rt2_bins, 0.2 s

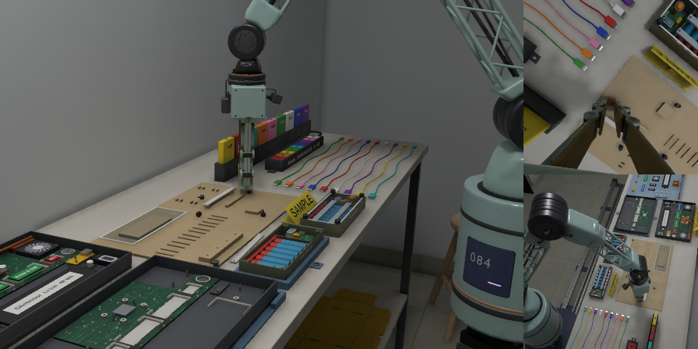R 506 -462 863, 0 0 -100, 54 84 -1, 19. Base. Camera 1403 696 1299, -61 -74 -28, -78 63 2

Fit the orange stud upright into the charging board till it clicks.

0 128 128 128 128 128 126 255 128 128 128
